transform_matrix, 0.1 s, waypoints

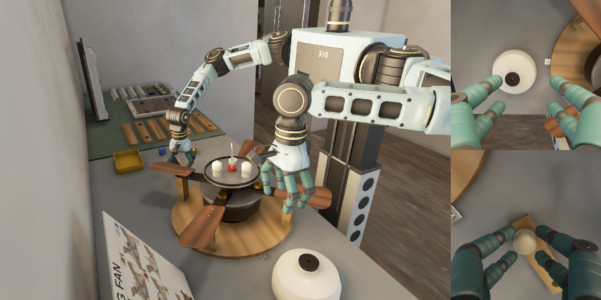R 467 -314 33, 0 0 -100, 86 -51 0, 22, tips 18 -20 131, 19 19 131, -19 19 131, -19 -19 131. L 416 281 260, 0 0 -100, -1 -100 0, 55, tips 19 36 131, 19 -35 131, -19 -35 131, -19 36 130. Base. Camera 746 686 631, -38 -80 -46, -90 43 -1
right matrix: 0.513 0.858 0.000 0.467 0.858 -0.513 0.001 -0.314 0.001 0.000 -1.000 0.033; gripper: 0.022; thumb: 0.018 -0.020 0.131; index: 0.019 0.019 0.131; middle: -0.019 0.019 0.131; ring: -0.019 -0.019 0.131
left matrix: 1.000 -0.013 0.001 0.416 -0.013 -1.000 0.000 0.281 0.001 0.000 -1.000 0.260; gripper: 0.055; thumb: 0.019 0.036 0.131; index: 0.019 -0.035 0.131; middle: -0.019 -0.035 0.131; ring: -0.019 0.036 0.130
base: 0.000 0.000 0.000

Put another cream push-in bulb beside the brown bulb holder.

right matrix: 0.615 0.789 0.000 0.463 0.789 -0.615 0.001 -0.267 0.001 -0.001 -1.000 0.117; index: 0.019 0.020 0.131; ring: -0.019 -0.020 0.131
left matrix: 1.000 -0.014 0.002 0.416 -0.014 -1.000 -0.003 0.281 0.002 0.003 -1.000 0.260; thumb: 0.019 0.035 0.131; ring: -0.019 0.036 0.131
base: 0.001 0.000 -0.001
